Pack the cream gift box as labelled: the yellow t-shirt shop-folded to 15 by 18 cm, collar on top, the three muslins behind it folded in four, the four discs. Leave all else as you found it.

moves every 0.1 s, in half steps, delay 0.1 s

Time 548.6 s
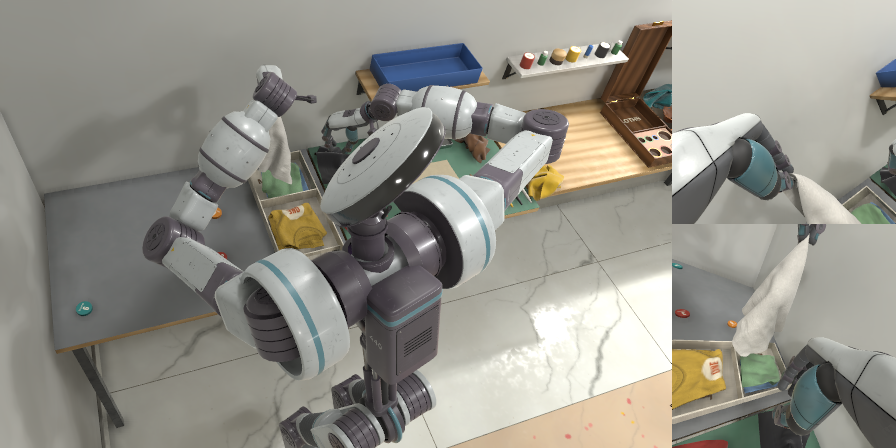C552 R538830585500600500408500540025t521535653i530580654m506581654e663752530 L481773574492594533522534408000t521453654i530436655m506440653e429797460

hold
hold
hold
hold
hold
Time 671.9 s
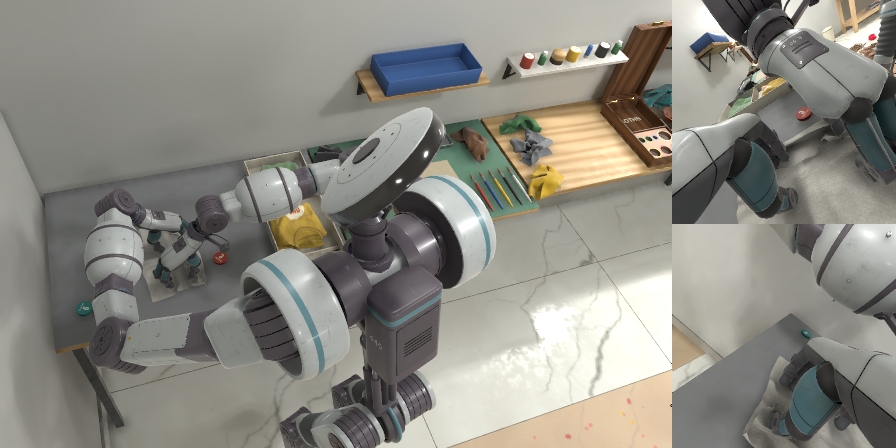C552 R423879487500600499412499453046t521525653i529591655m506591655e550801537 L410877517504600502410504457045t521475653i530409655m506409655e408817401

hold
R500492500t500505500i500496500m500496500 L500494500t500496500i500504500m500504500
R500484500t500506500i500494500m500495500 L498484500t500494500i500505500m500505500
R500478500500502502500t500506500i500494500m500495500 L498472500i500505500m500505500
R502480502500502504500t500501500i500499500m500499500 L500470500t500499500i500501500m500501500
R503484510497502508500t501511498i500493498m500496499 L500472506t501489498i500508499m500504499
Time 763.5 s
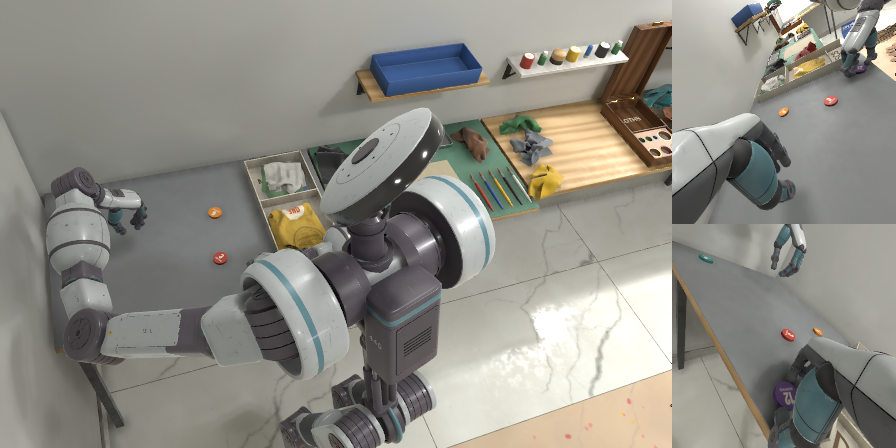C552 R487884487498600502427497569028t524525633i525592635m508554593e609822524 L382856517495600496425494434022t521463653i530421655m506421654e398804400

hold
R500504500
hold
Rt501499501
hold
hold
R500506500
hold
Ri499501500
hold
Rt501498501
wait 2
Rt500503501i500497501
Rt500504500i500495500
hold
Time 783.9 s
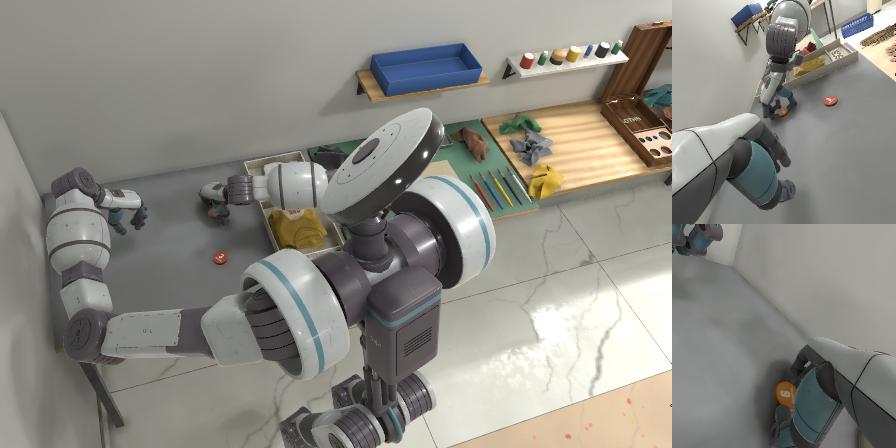C552 R440885554498600502434497575022t524528633i525588635m508554588e573811536 L382856517496600496425494434022t521463653i530421655m506421654e398804400

Rt501503500i501496499m500500496
hold
R502502500m500500496e500494506
R500498500
R500494502
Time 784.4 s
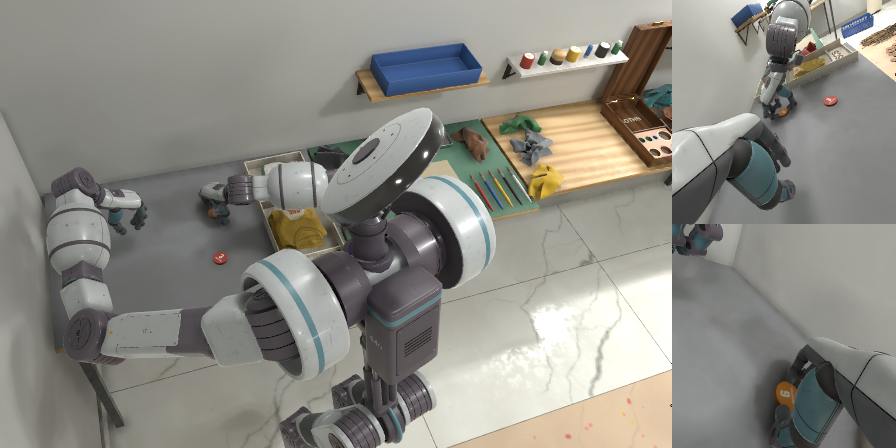C552 R440884554499600502434498575022t525529633i525587635m508554582e573810537 L382856517496600496425494434022t521463653i530421655m506421654e398804400

R500488500i500497499m500501499
R500484500t500501500i500498500m500501501
R500482500m500500502
R500482500m500500503
R500482500
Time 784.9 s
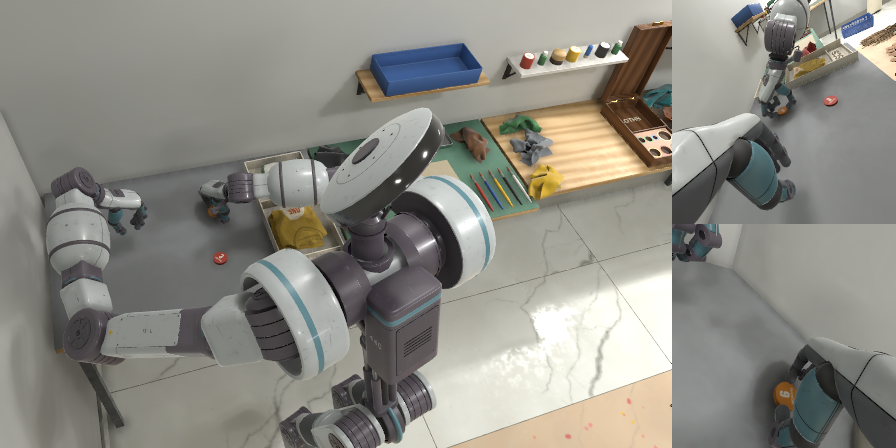C552 R440881554498600502434497575022t525528634i525588635m508555583e573809538 L382856517495600496425494434022t521463653i530421655m506421654e398804400

R500482500
R500482500
R500488500
hold
hold
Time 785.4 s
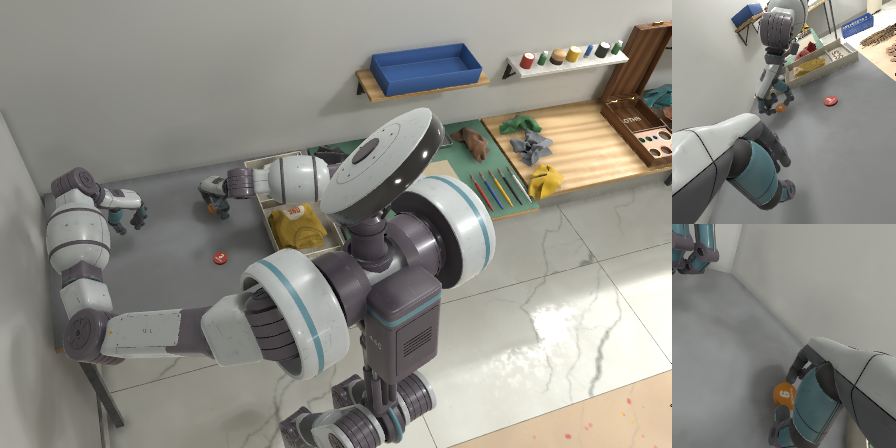C552 R440877554498600502434497575023t525528634i525588635m508555584e574808538 L382856517496600496425494434022t521463653i530421655m506421654e398804400

R506492496
R513482491
R523472486
R532468480e531486510
R538468477e537486511
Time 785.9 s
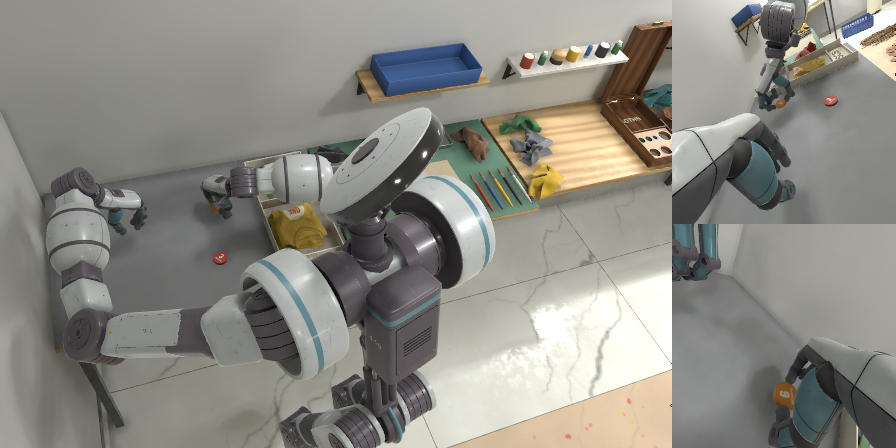C552 R445873551498600502434497575023t525528634i525588635m508555584e578807539 L382856517496600496425494434022t521463653i530421655m506421654e398804400

R538472477e537488509
R542482473e540496505
R544486471t499502499i500497499m500499501e540498503
R549490467t499503499i500496499e544500499
R552492468500502500500m500500499e546500497
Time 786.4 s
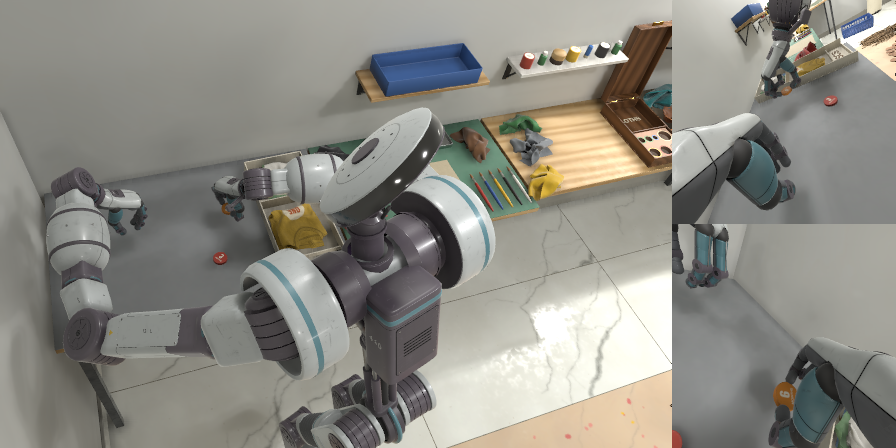C552 R455867544498600502434497575022t524528633i525587635m508554585e588806541 L382856517496600496425494434022t521463653i530421655m506421654e398804400

R555492466500504500500t500503499e546498497
R559494464
R559496462498502498500
R561498460498502498500m500500499
R561496460t501504499i501496499
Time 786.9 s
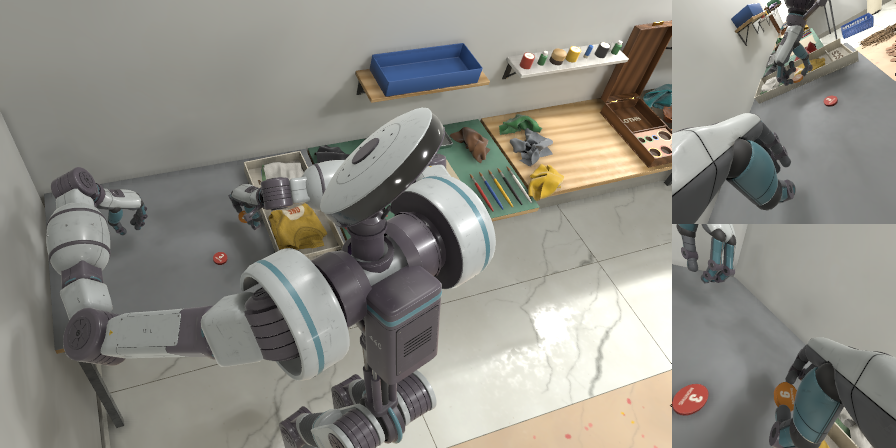C552 R470866535498600502436497577022t524529633i525587635m508555583e601806539 L382856517496600496425494434022t521463653i530421655m506421654e398804400

R563498461500502500500m500500498e551496494
R561498462500504500500e549492494
R561502462
R561500462500502498500
R563502462500502498500t500503499
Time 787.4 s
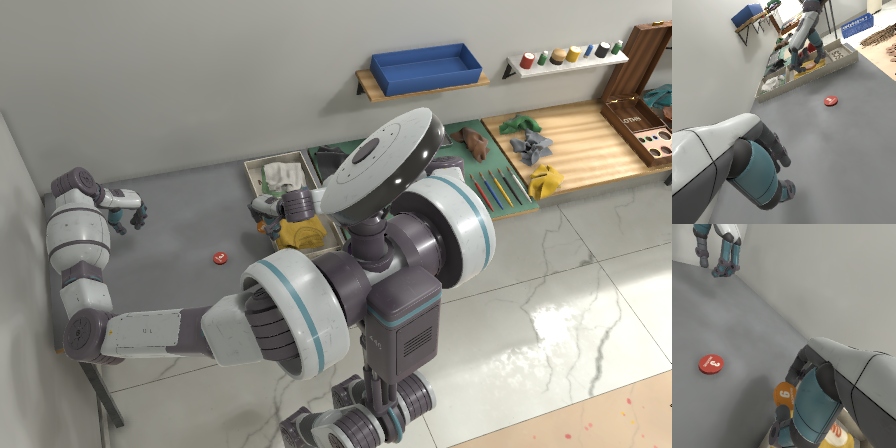C552 R485865526498600503438497578022t524529633i525587635m508555581e614805536 L382856517496600496425494434022t521463653i530421655m506421654e398804400

R565504461498504498500i500497499m500500501e551494488
R567502461i500496499e553490488
R569504461500502500500i500497499e557488484
R569508459500502500500t500502499m500500502e555490482
R567508461e554490480
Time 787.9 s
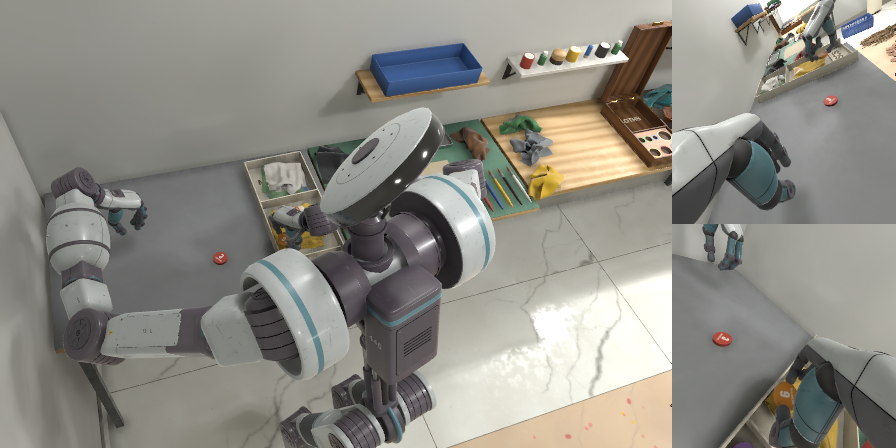C552 R502866516498600503440497580022t524529633i525587635m508555583e628803532 L382856517496600496425494434022t521463653i530421655m506421654e398804400

R561508462500504498500m500500502e547490483
R554508468
R546512469
R538514475498502500500
R530516478
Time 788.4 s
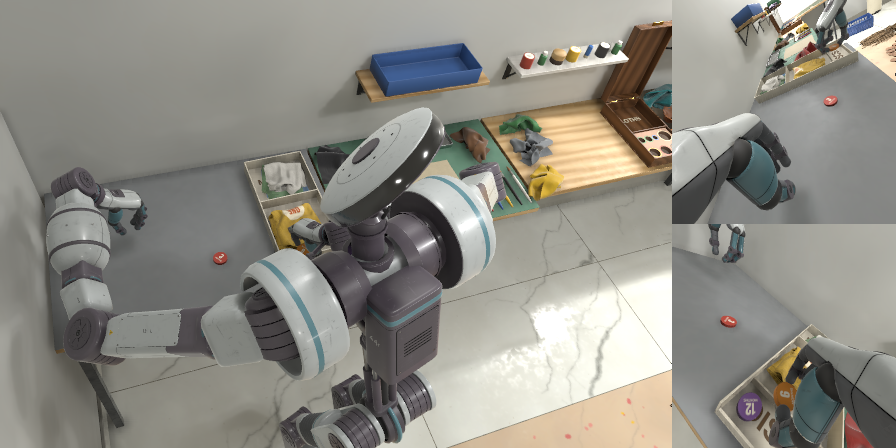C552 R515868507498600502441497581022t524529633i525587635m508555585e639801528 L382856517496600496425494434022t521463653i530421655m506421654e398804400

R521524484
R515532485
R509532491
R504526496
R500522500
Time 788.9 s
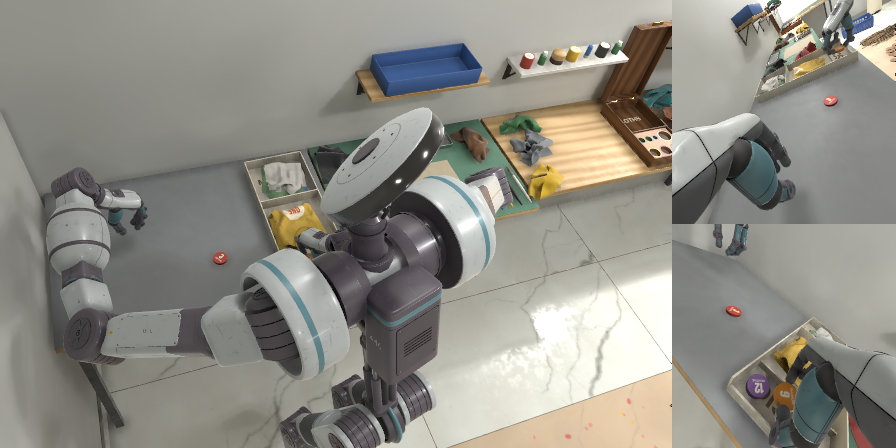C552 R519875504498600502442497581022t524529633i525587635m508555585e642802525 L382856517496600496425494434022t521463653i530421655m506421654e398804400

R500518502
R500514500e494502502
R500510500
hold
hold
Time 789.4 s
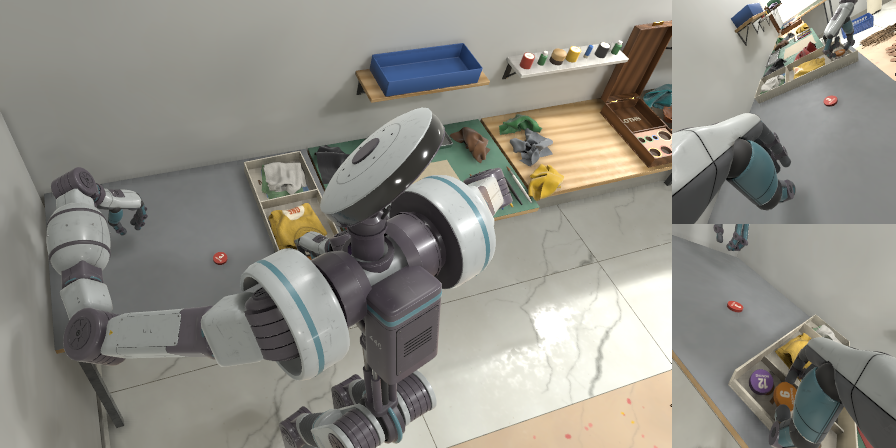C552 R519878504498600502442497581022t524529633i525587635m508555585e641803525 L382856517496600496425494434022t521463653i530421655m506421654e398804400

R500500500
hold
hold
R502502500
R504504502
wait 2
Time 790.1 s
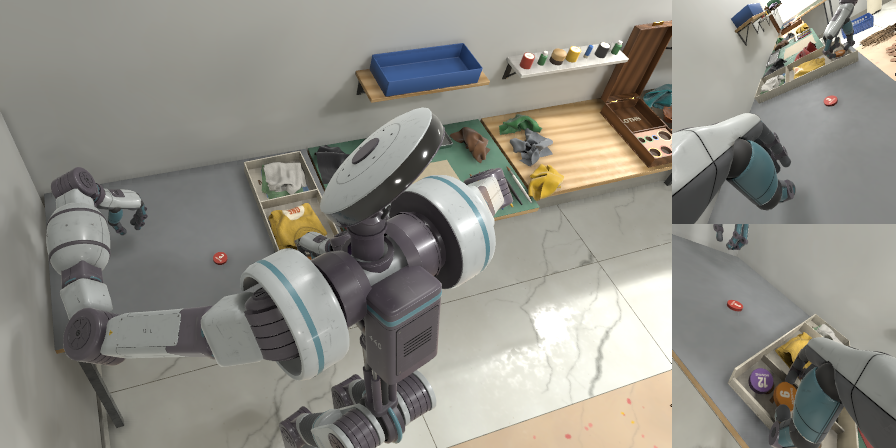C552 R519879505498600502442497581022t524529633i525587635m508555585e642803525 L382856517496600496425494434022t521463653i530421655m506421654e398804400

hold
Rt500501500i500498500
Rt500499500i500499500
Ri500501500
hold
Rt500499500i500501500
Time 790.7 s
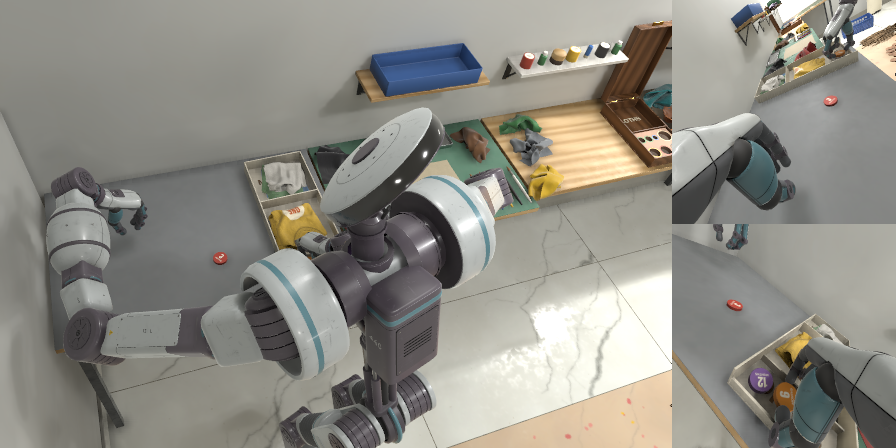C552 R519879505498600502442497581024t524528633i525588636m508555585e642803525 L382856517496600496425494434022t521463653i530421655m506421654e398804400

Rt500498500i500502500
Rt500498500i500503500m500500504
Rm500500506
Rm500500506
Rm500500504
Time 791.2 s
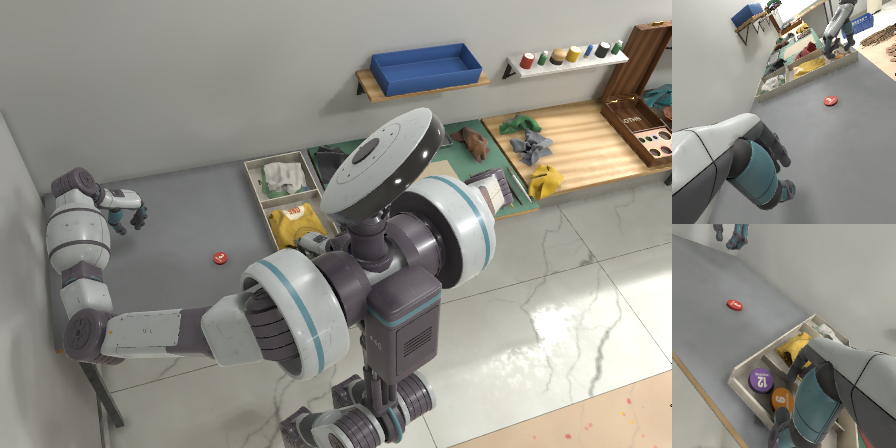C552 R519879505498600502442497581027t524525633i525591636m508555591e642803525 L382856517496600496425494434022t521463653i530421655m506421654e398804400

hold
hold
Rm500500501
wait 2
Lt500501500i500498500m500501500
Lt499512502i498485503m500509493
Lt499529503i495471503m501522472
Lt500540500i494460499m502521454
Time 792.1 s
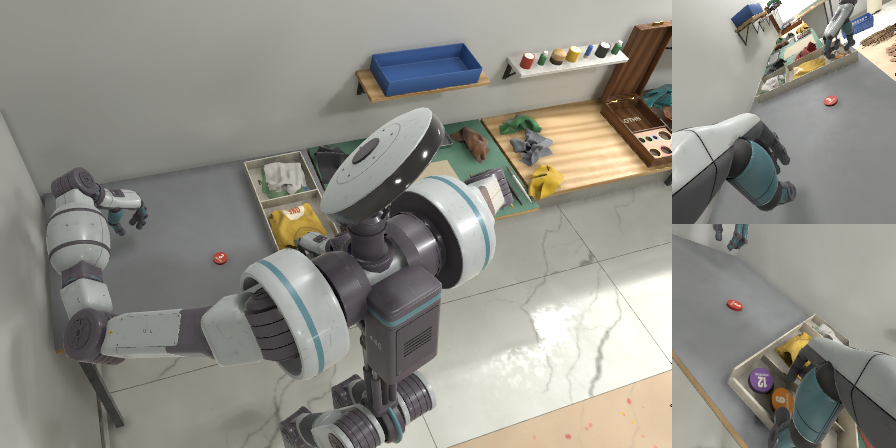C552 R519879505498600502442497581027t524525633i525591636m508554593e642803525 L382856517496600496425494434037t520476656i528404658m507433643e398804400

Lt501537496i494468495m501511454
Li497480495m501503470
Li498492497m501502489
Lt500504499m501501494
hold
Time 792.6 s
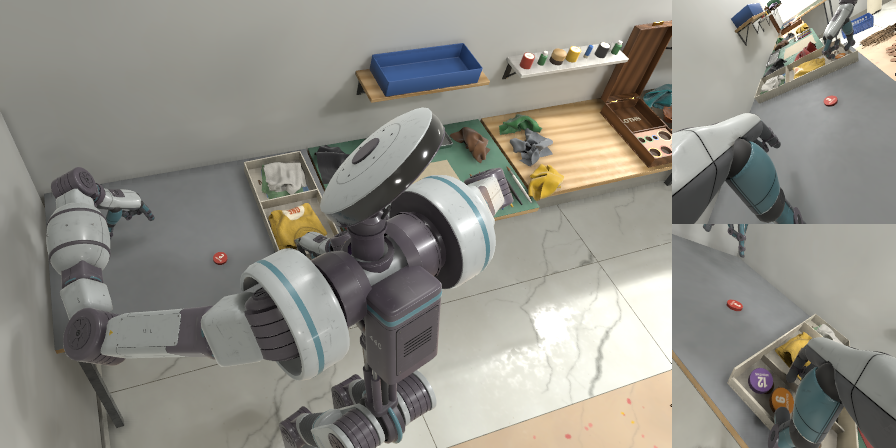C552 R519879505498600502442497581027t524525633i525591636m508554593e642803525 L382856517496600496425494434084t521513652i522371653m508446595e398804400

hold
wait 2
R500496500t500498500i500501499 L504500496500494500500t500494501i499509502
R500492500 L509502493502484498500t500490501i499512502
R500486500 L513502487504474498500t500488501i500514501
R500484498 L513504481504468498500t500489500i500511500
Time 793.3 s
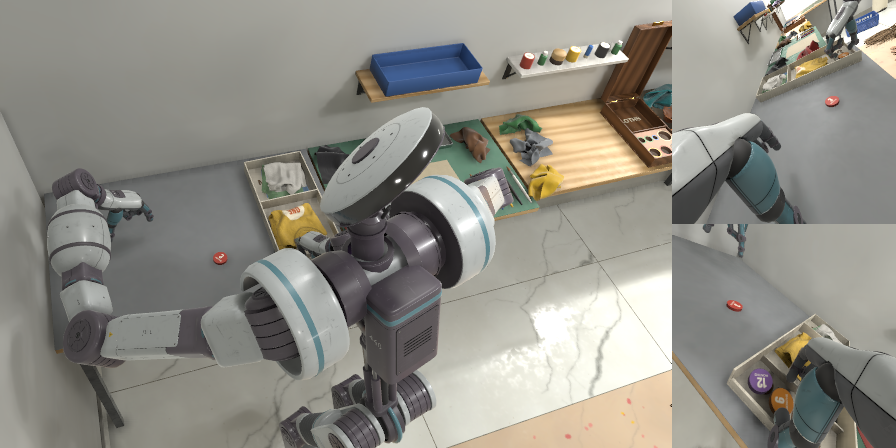C552 R519877505498600502442497581029t524524633i525592635m508554593e642802525 L383856516497600497432495427069t521504653i521383655m509446593e398806395

R500482500 L516504479504466498500t500489500i500510500
R500482500 L516506477504464496500t500490500i500510498
R500480502 L514504477504464496500t500491499i501511492
R500482500 L512506475504464496500t501490494i502510487
R498482500 L510506475502464498500t502489486i503509484
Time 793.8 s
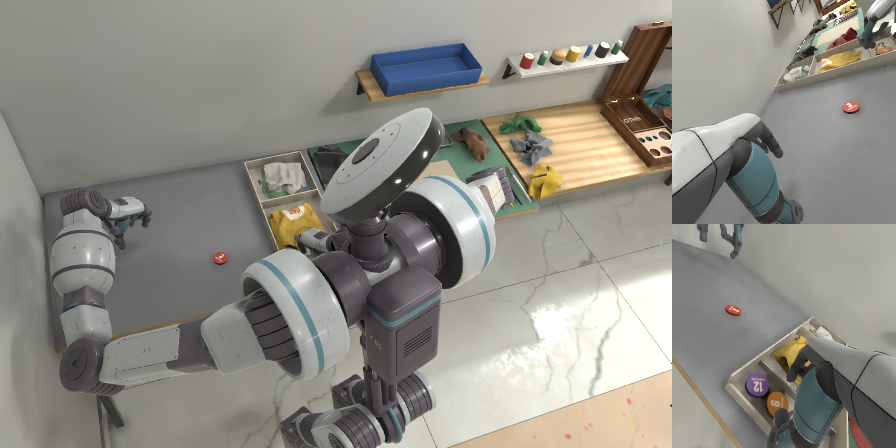C552 R519873505498600502442497581029t524524633i525592635m508554593e642801526 L387857511499600499454499411046t522489652i522401649m509446593e400809380

R498482500 L508506473500464500500t502489482i501503492
R496480500 L508506471500464500500t501495490i501502495
R496480500 L508506471502464500500i500500499
R494482500 L508506469502464500500t500498500i501503499m500500499
R492482501e487496509 L504506468500464502500t500500498i500501499m500500501
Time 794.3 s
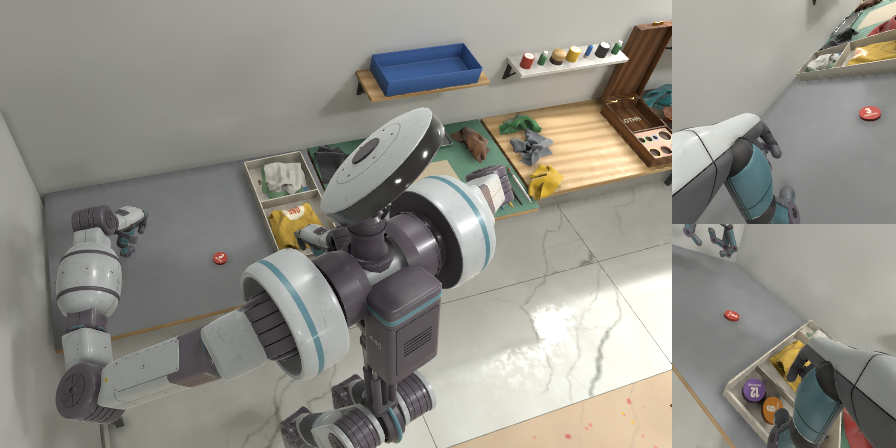C552 R519868505498600502442497581029t524524633i525592635m508554593e642801526 L389859503500600500488500401030t524477636i524408636m509446592e401811366

R490484501 L502506468500464502500t500499500m500500501
R488486503 L502508468500464500500t500497500i500503499m500500498
R484492501 L500510466500464500500t500500499i500500499m499500500
R474494502 L495508466502464502500t501500497i500499500
R458494501500498500500 L489508463502464502500m500500501
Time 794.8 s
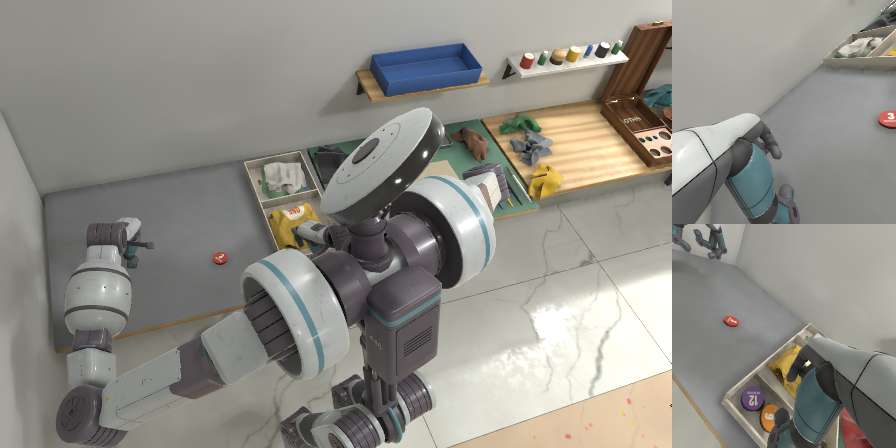C552 R516865505498600502442497581029t524523633i525592635m508554593e637802528 L389860495500600500516500401028t524475635i525409635m508446592e405812355

R444494502 L481510460502464502500t500500499
R429494505e429532515 L473510458500464500500
R422496502500498500500e417532514 L469512456500464500500
R413496504e411532514 L463512455500464502500
R412498504500498500500e409532509 L463512455500464502500
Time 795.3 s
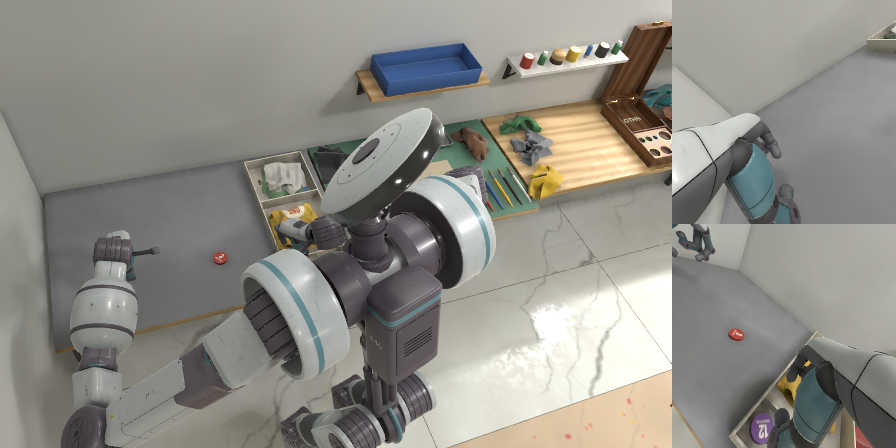C552 R497864506498600502440498580029t524523633i525592635m508554593e620809531 L382863484499600502549502413028t524476633i525408635m508446593e409814346

R410498503502498500500e409530507 L461512455500464502500
R412498504500496500500 L459512457502466502500
R405502505 L457514457500470502500
R399510507500498500500 L453516456500474502500
R391518506502498500500e400520495 L445514456500476502500
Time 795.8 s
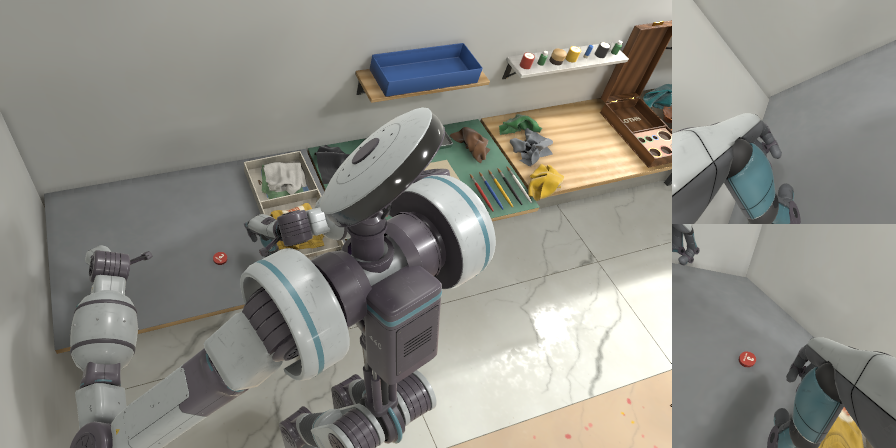C552 R476864507499600501439498579029t524523633i525592635m508554593e597816532 L373865474498600502570502428028t524476633i525408635m508446593e414816339

R391524508502496502500e404514495 L443516456500478500500
R403530507e418512492 L447516460500478500500
R423534506500498502500 L456522469498478500500
R448534504500498502500 L467522482500484502500
R470538504 L477528488e504504502
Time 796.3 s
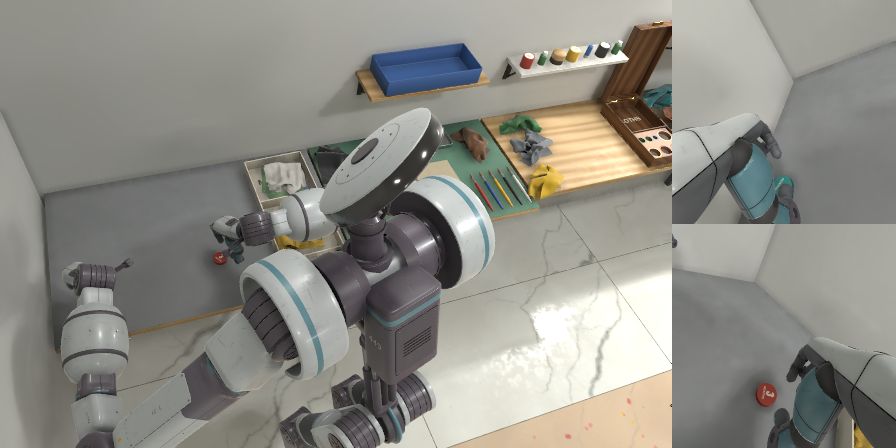C552 R453871509499600502437498578029t524523633i525592635m508554593e577819530 L360870464498600502582502443028t524476633i525408635m508446593e416817337

R486536501 L486528493
R494528502 L490520495
R498516500 L498514498
L500506500
hold
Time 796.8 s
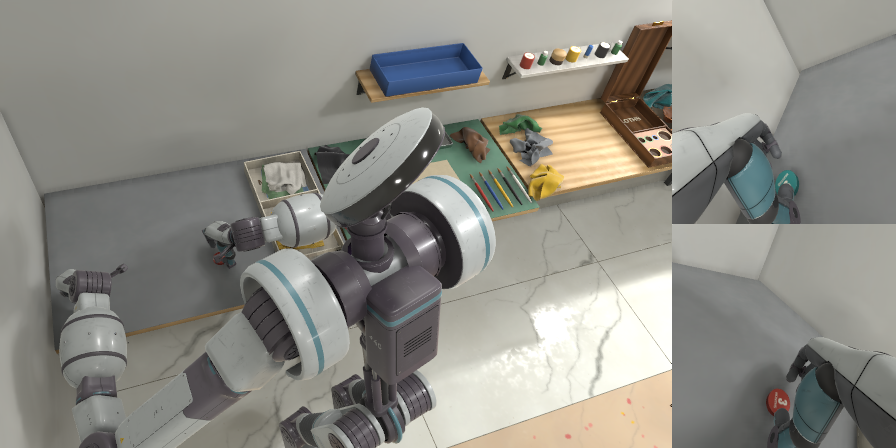C552 R449878509498600502437497577029t524523633i525592635m508554593e576822528 L357875463498600502583503444029t524476633i525408635m508446593e416817337

hold
hold
R500502500 L500504496
R500506500 L498506494
R500508500 L497510490
R500510500 L497512488
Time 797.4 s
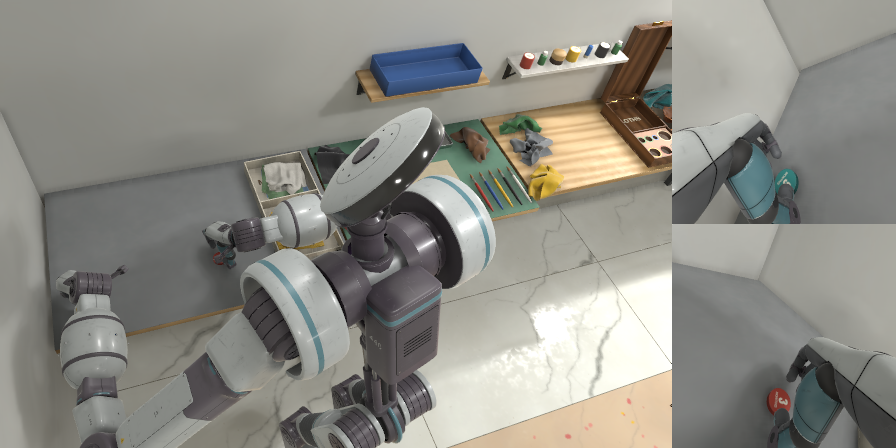C552 R450878509498600502437497577029t524523633i525592635m508554593e576822527 L357876462498600502583503444029t524476633i525408635m508446593e417817336

R500510500 L497516490
R500512500 L498514494
R500510500 L500514498
R500512500 L500514498
R500512498 L500514500
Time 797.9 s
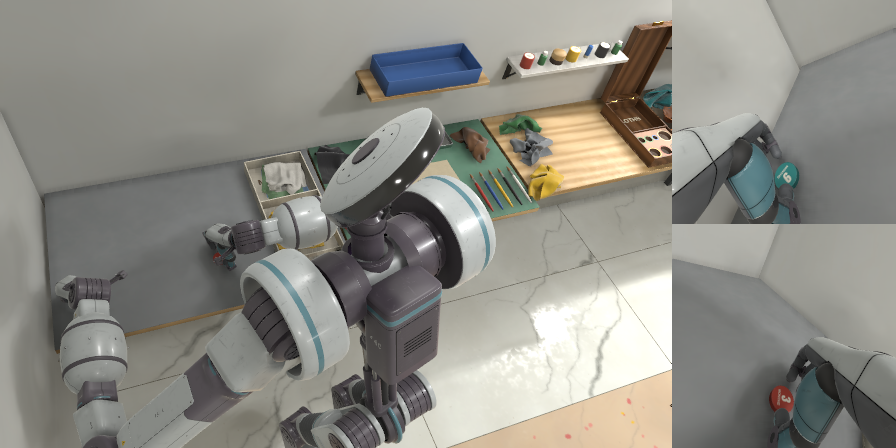C552 R450881509498600502437497577029t524523633i525592635m508554593e577823526 L357880461498600502583503444029t524476633i525408635m508446593e418818335

R500512498 L500512500
R500512500e500498502 L500512500
R502512500 L500512498
R502510502 L500510500
R500508500 L500508500
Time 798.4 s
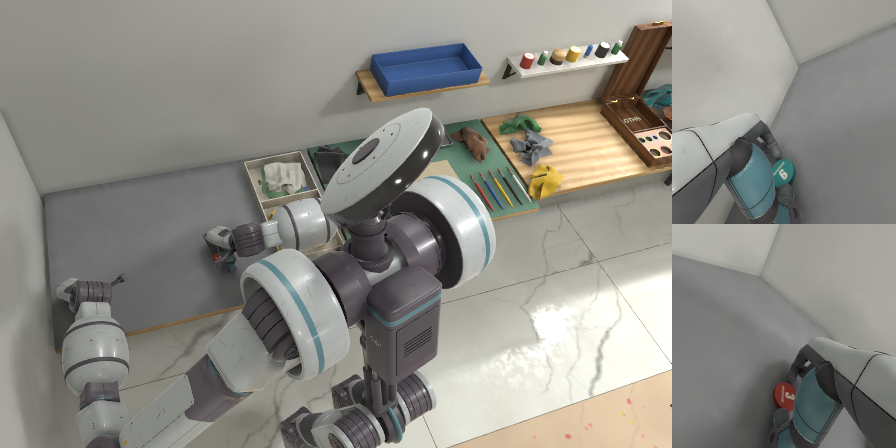C552 R450884509498600502437497577029t524523633i525592635m508554593e577823526 L357883460498600502583503444029t524476633i525408635m508446593e419819336

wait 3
R500504500 L500506500
hold
hold
R498506502
hold
hold
R500506500t501502501i500499501 Lt500499500i500501500
Rt500505501i500495501 Lt500495500i500505500
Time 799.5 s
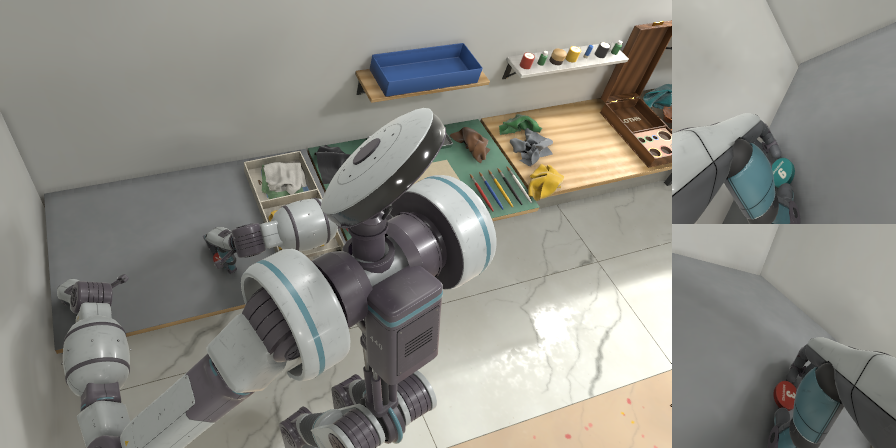C552 R450884509498600502437498577028t524525633i525592635m508554593e577823526 L357883460498600502583503444028t524475633i525408635m508446593e419819336

hold
Rt500505500i500495500 Lt500496500
Rt500502500i500498500 Lt500501500i500500501
Rt501500500m500500499 Lt500499500i500502500m500500498
Rt501501500i501497499m500499496 Lt500498500m500501496
Li500503500
Rt500503500i500496499m500500496 Lt500497500m500500496
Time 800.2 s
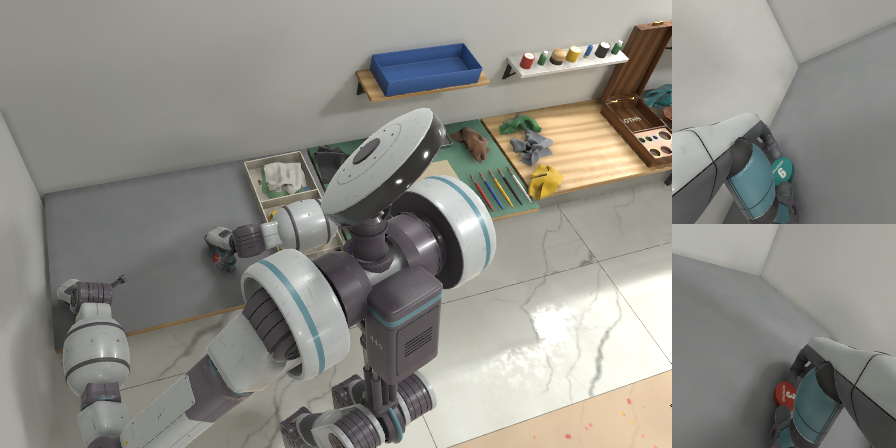C552 R450884509498600502437497577022t524528633i525587635m508554590e577823526 L357883460498600502583503444023t524472633i525412635m509446590e419819336

Rm500500496 Li501504500m500500496
hold
Rm500500496 Lt501497499m500500496
R498504502 L500504500
R498500502m500500497 L500500500
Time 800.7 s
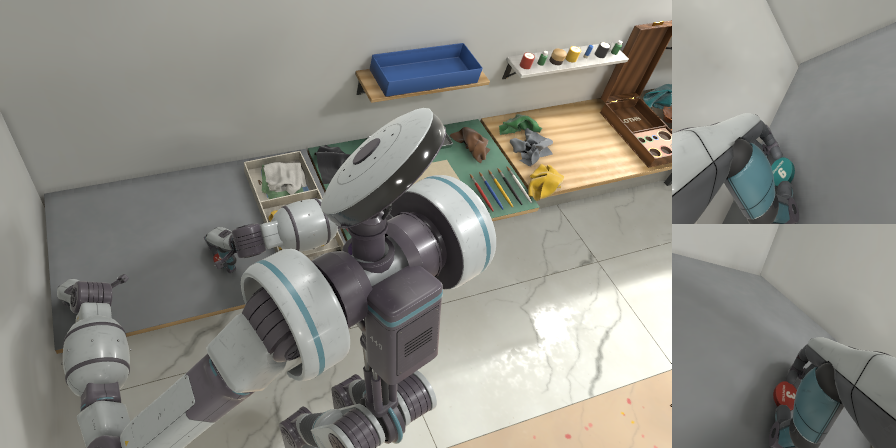C552 R450884509498600502437498577022t524528633i525587635m508554584e577823526 L357883460498600502583503445022t524472633i526413635m509446584e419819336

R498496502m500501497 L500496500m500499498
R500492502 L500492500
R500486500 L500486500
R502484500 L500482500
R500482498 L500482500
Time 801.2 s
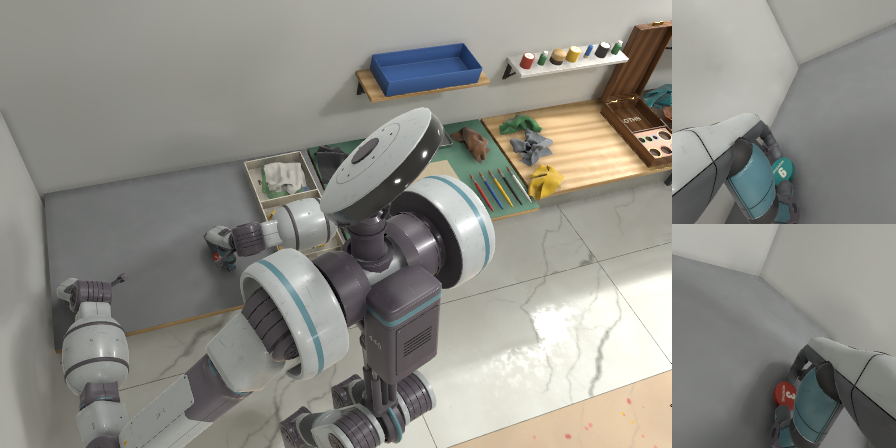C552 R450882509498600502437497577022t524528634i525587635m508555581e577823527 L357880460497600502583503444022t525471633i526412636m509445582e418818335

R500482500 L500482500
R500482500 L500482500
R500482500 L500482500
R500486500 L500486500
R500492500e495492508 L500492500
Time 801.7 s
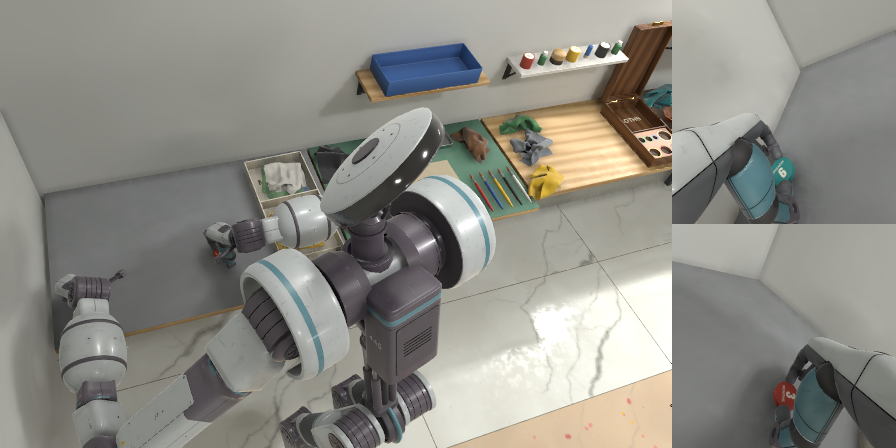C552 R450878509498600502437497577022t524528634i525587635m508555581e576822527 L357876461498600502583503444022t525471633i526412636m509445582e417816335

hold
R500500500
hold
hold
R506492500 L504494500
R512484501 L506488502
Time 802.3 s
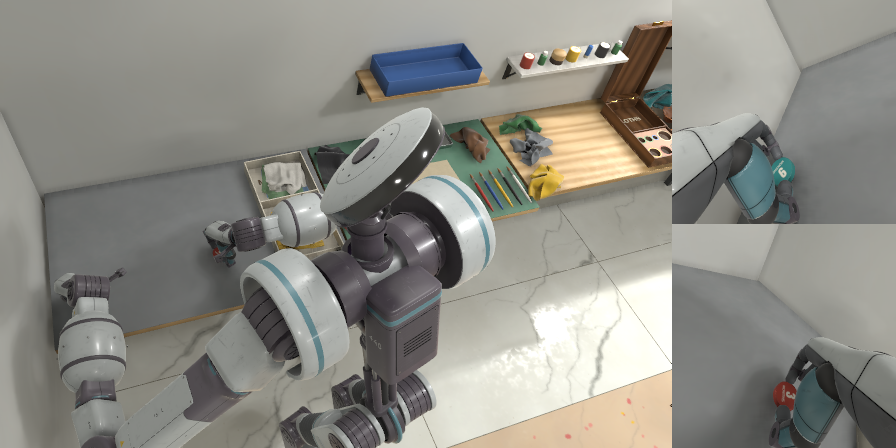C552 R450877509498600502437497577022t524528634i525587635m508555581e576821528 L357876461498600502583503444022t525471633i526412636m509445582e417816335

R522472502 L512480505
R532468502 L518478507
R538468503 L523478510
R542474503 L525480510
R546482503e539486513 L527484512498502500500e496498504
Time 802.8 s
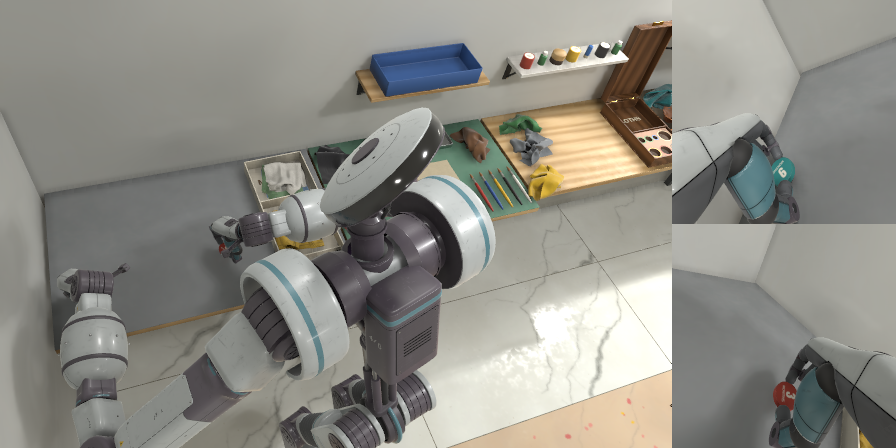C552 R457870509498600502437497577022t524528634i525587635m508555581e583819531 L361871462497600502583503444022t525471633i526412636m509445582e416816335

R550486504e543484511 L529488512498504500500e496496504
R556492504e549486510 L533490514500506500500
R562494503500502498500e556488504 L535490515500506498500t499498500i500504498m500499499
R568494501e562488503 L539492515500506498500
R570492501500502500500e566484503 L541490515500506500500
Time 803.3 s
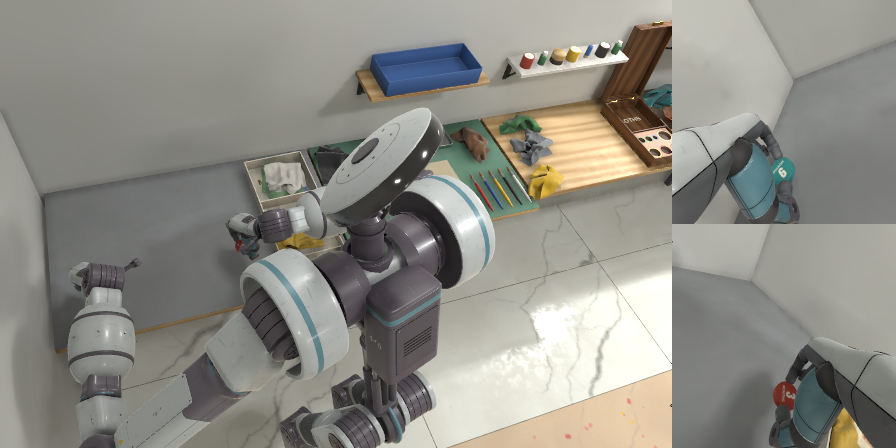C552 R470867510498600502437497578022t524528634i525587635m508555581e597815533 L369868465498600501581502441023t524471633i525413635m509445581e416816336

R574498499500502500500e570484501 L545496515500508500500
R574498499500502500500e570482499 L545494517500508500500
R574494501500502500500e570476497 L545492519500506500500
R574498499e571476495 L547498517500506498500
R572502499498502498500e571476493 L549500518500508498500
